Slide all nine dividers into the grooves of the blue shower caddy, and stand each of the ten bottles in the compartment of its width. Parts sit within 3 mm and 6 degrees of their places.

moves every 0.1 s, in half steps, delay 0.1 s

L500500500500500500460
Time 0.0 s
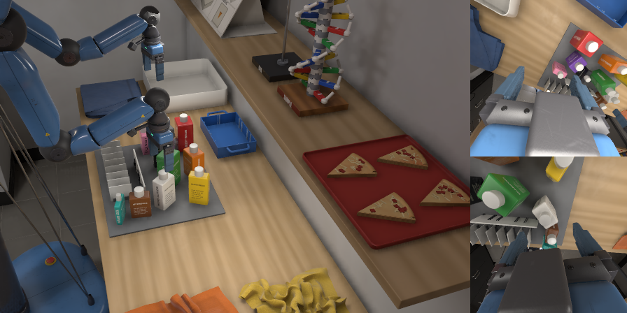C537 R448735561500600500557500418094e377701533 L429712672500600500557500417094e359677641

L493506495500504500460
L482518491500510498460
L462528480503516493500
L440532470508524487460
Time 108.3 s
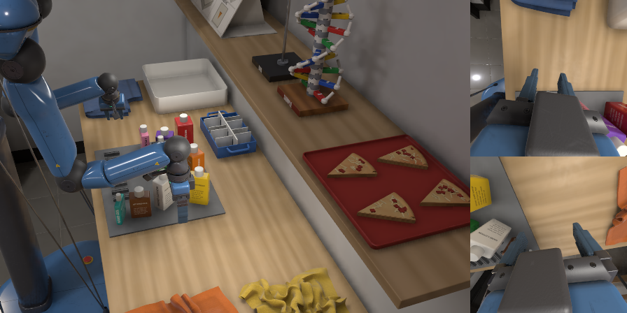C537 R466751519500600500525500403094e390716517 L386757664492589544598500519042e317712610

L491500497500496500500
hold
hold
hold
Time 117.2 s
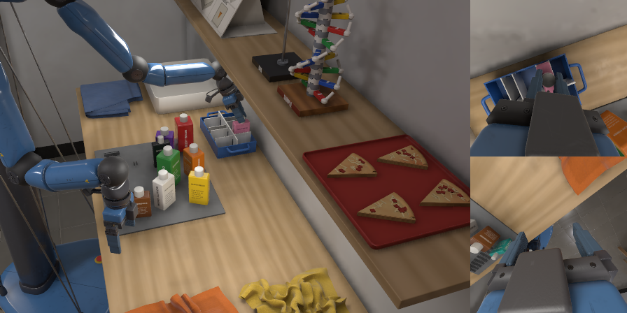C537 R431740479500600500480500402094e361705511 L519755661545589493482501402026e417690640

L500508500
hold
hold
hold
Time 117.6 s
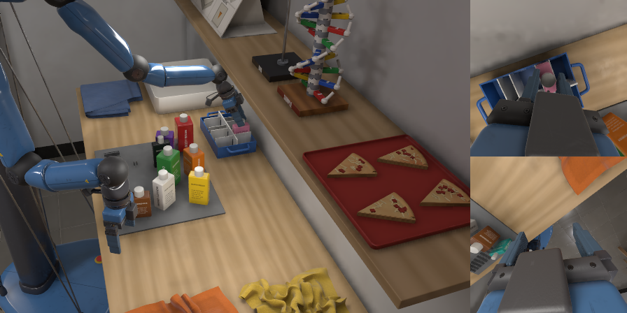C537 R430740479500600500480500402094e361705511 L519758661545589493482501402041e418690640

hold
hold
hold
L498484500
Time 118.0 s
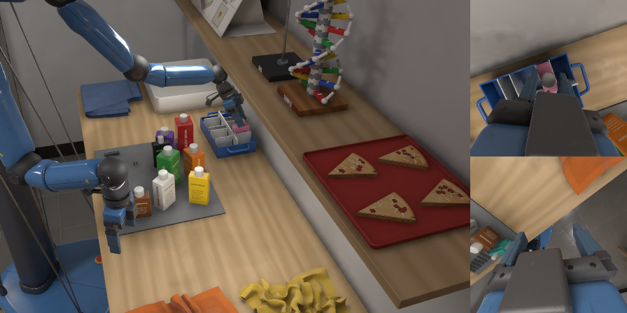C537 R430740479500600500480500402094e361705511 L519758661545589493482501402041e418690640

L498470500
L496466499500498502500
L487468496500494502500
L464466490501488504500
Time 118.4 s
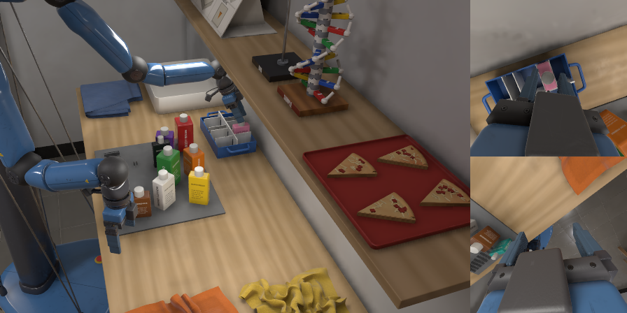C537 R430740479500600500480500402094e361705511 L518752660544589494483501402041e417691639

L438464484501480506500
L417464477499476506500
L404464474499474508505
L400468470499474508500
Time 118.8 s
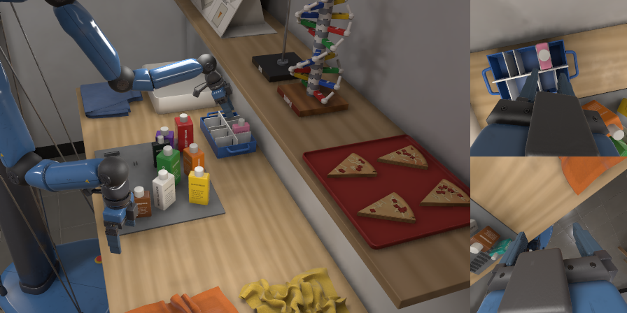C537 R431740479500600500480500402094e361705511 L503744657541591500498501400041e405698634

L402472470499474508500
L401480468497474509500
L399488466497474509500
L399500464497474509500
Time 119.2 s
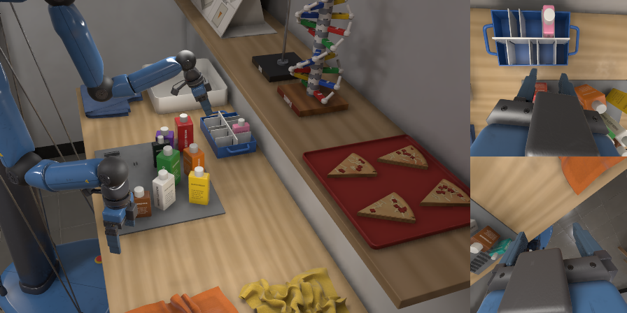C537 R430740479500600500480500402094e361705511 L481739650535593507518501402046e388705628

L397512465497474509500
L397522467497476507500
L400526470497478507500
L409528475497478507500
